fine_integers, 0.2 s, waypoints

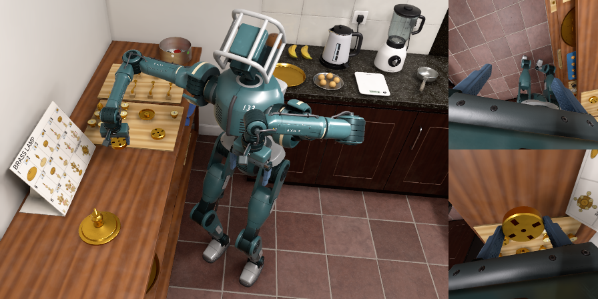R 326 -453 162, -25 -18 -95, 61 -80 -1, 70. L 382 228 443, 0 0 -100, 0 -100 0, 110. Base. Camera 1208 657 1407, -62 -39 -68, -57 82 4
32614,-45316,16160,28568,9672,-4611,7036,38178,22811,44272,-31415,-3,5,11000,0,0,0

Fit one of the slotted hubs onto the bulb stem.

38774,-42133,16906,25254,15455,-4070,6067,38168,22847,44262,-31427,-3,8,11000,-6,6,-3
